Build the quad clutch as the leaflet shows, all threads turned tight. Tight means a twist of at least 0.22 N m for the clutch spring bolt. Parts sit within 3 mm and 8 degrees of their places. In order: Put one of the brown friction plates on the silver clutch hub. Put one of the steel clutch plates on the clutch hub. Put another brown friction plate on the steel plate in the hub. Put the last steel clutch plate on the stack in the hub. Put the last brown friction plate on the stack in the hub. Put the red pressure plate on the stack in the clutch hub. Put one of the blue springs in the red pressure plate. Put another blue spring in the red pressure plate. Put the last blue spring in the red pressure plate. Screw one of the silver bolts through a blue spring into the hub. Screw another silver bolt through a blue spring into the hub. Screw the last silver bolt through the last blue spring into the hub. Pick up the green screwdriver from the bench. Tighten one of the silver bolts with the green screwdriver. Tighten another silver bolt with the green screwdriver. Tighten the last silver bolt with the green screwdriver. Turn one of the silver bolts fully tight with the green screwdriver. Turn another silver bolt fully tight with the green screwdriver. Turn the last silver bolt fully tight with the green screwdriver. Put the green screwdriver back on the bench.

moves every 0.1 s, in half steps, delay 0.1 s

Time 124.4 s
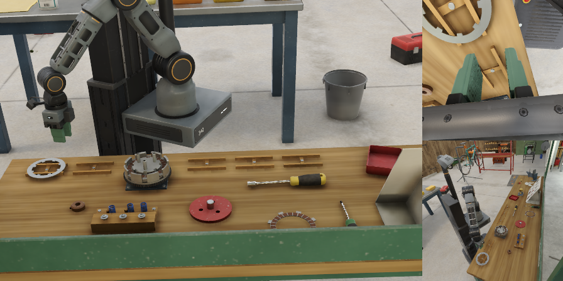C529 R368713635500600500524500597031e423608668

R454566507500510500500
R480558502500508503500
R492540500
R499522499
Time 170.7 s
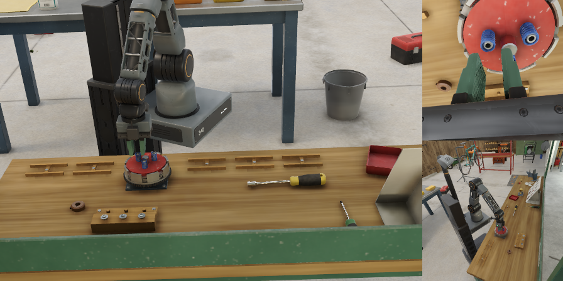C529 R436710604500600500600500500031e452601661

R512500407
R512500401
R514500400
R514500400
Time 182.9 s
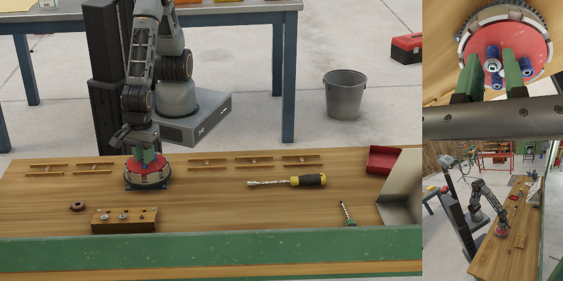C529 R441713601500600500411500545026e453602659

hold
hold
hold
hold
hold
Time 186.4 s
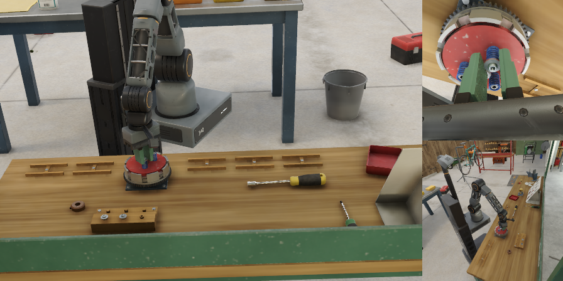C529 R441713601500600499410500457019e453602659

R500500500501564499507
R500500500500526500500
hold
R500500500500492500500
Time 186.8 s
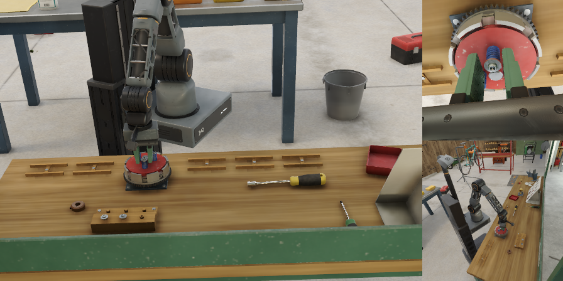C529 R441713601500600500400500495027e453602659

R500500500500454500500
R500498500500412500500
R500498500500394500500
R500500500500390500500
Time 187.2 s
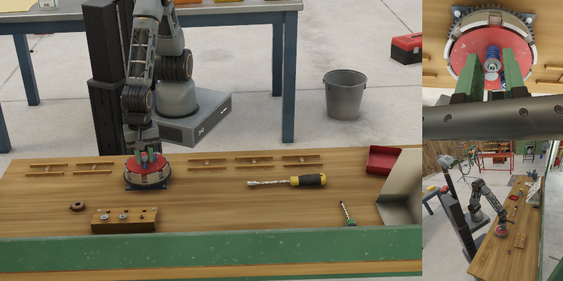C529 R441713601500600500411500454026e453602659

R500500500500388500500
R500500500501386501500
R500500500501388501500
R500500500500390500500
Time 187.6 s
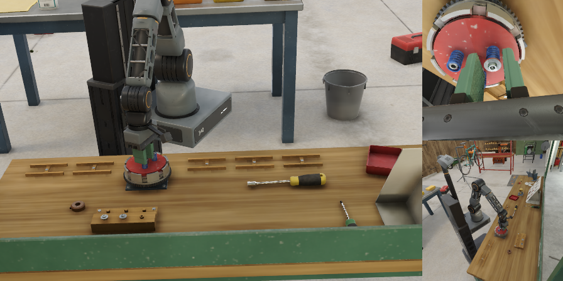C529 R441713601500600501474501403026e453602658

R500500500500390500500
R500500500500388500500
R500500500500388500500
R500500500500390500500
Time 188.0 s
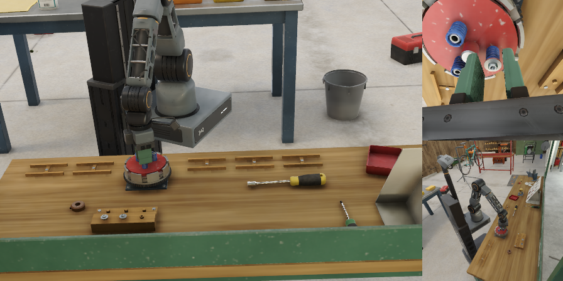C529 R441713601500600501544501410026e453602658

R500500500499390501500
R500500500499390501500
R500500500501388501500
R500500500501390501500
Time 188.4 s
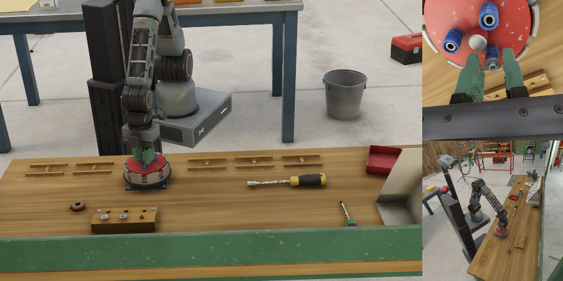C529 R441713601500600500598500481026e453602659

R500500500500388500500
R500500500500390500500
R500500500500390500500
R500500500501390501500
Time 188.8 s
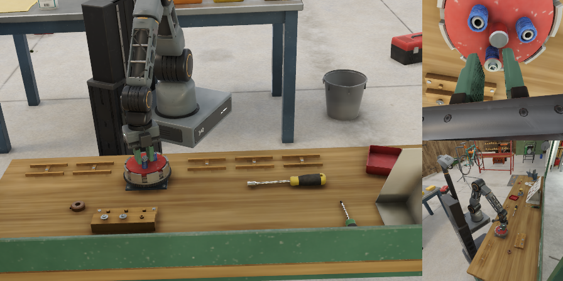C529 R441713601500600500581500559026e453602659

R500500500500388503500
R500500500499390501500
R500500500500390500500
R500500500500388500500
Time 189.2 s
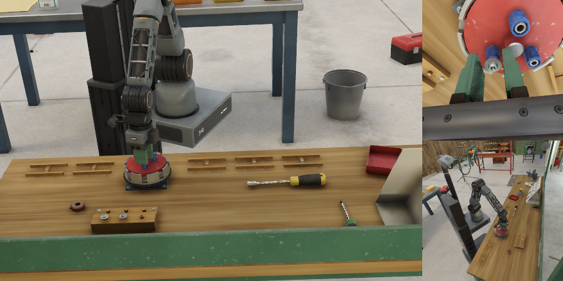C529 R441713601500600500511500599026e453602659

R500500500500390500500
R500500500501390501500
R500500500501388501500
R500500500500396500500
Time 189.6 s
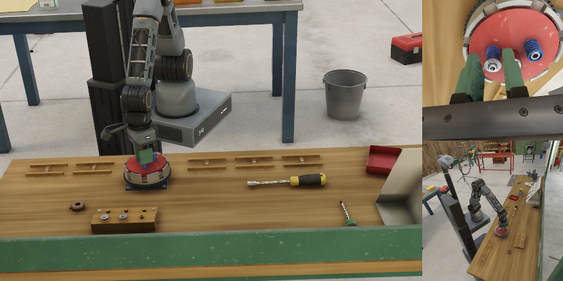C529 R441713601500600500443500582026e453602659

R500498500500434500500
R500498500499476501500
hold
R500500500500500500474
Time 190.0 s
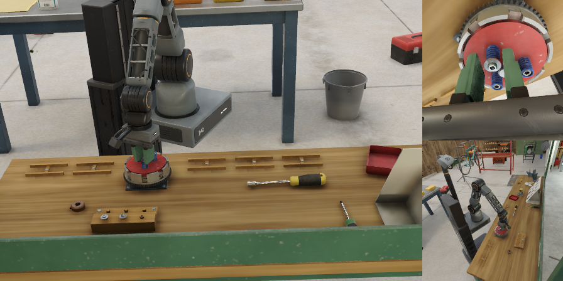C529 R441713601500600500410500544026e453602659

hold
hold
hold
hold
hold
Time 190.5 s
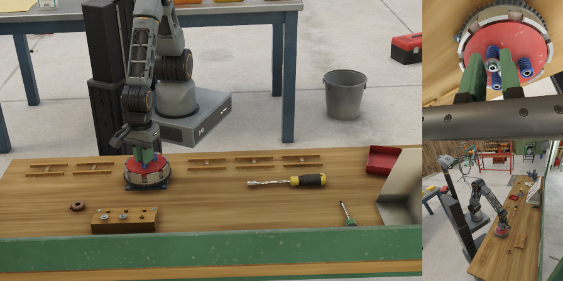C529 R441713601500600500410500545019e453602659

hold
hold
R500500500499546499500
R500500500499592499500
R500500500499610499500
